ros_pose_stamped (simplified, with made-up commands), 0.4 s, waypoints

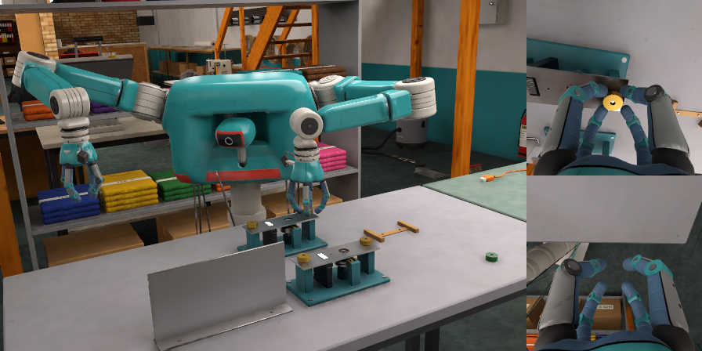R 419 -365 165, 0 1 -100, -32 -95 -1, 34, tips 0 -24 123, 24 0 123, 0 24 123, -24 0 123. L 381 166 86, -1 0 -100, -98 19 1, 29, tips 0 20 123, 21 0 123, 0 -22 123, -21 0 123. Camera 1581 59 522, -96 0 -28, 1 100 -5
right_pose: {position: {x: 0.4186, y: -0.3650, z: 0.1650}, orientation: {x: -0.986, y: 0.165, z: -0.001, w: 0.004}}
right_gripper: {position: 0.0342}
right_thumb: {thumb_x: 0.0000, thumb_y: -0.0240, thumb_z: 0.1231}
right_index: {index_x: 0.0241, index_y: 0.0000, index_z: 0.1234}
right_middle: {middle_x: 0.0000, middle_y: 0.0237, middle_z: 0.1233}
right_ring: {ring_x: -0.0236, ring_y: 0.0000, ring_z: 0.1228}
left_pose: {position: {x: 0.3813, y: 0.1663, z: 0.0864}, orientation: {x: 0.637, y: -0.771, z: -0.004, w: 0.003}}
left_gripper: {position: 0.0288}
left_thumb: {thumb_x: 0.0000, thumb_y: 0.0201, thumb_z: 0.1228}
left_index: {index_x: 0.0207, index_y: 0.0000, index_z: 0.1230}
left_middle: {middle_x: 0.0000, middle_y: -0.0221, middle_z: 0.1230}
left_ring: {ring_x: -0.0215, ring_y: 0.0000, ring_z: 0.1230}

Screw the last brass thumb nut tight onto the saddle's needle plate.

right_pose: {position: {x: 0.4185, y: -0.3649, z: 0.1650}, orientation: {x: -0.986, y: 0.164, z: -0.002, w: 0.004}}
right_thumb: {thumb_x: 0.0000, thumb_y: -0.0238, thumb_z: 0.1230}
right_index: {index_x: 0.0246, index_y: 0.0000, index_z: 0.1235}
right_middle: {middle_x: 0.0000, middle_y: 0.0236, middle_z: 0.1233}
right_ring: {ring_x: -0.0241, ring_y: 0.0000, ring_z: 0.1232}
left_pose: {position: {x: 0.3816, y: 0.1667, z: 0.0866}, orientation: {x: 0.914, y: -0.406, z: -0.003, w: 0.000}}
left_gripper: {position: 0.0296}
left_thumb: {thumb_x: 0.0000, thumb_y: 0.0212, thumb_z: 0.1229}
left_index: {index_x: 0.0210, index_y: 0.0000, index_z: 0.1230}
left_middle: {middle_x: 0.0000, middle_y: -0.0221, middle_z: 0.1234}
left_ring: {ring_x: -0.0212, ring_y: 0.0000, ring_z: 0.1233}
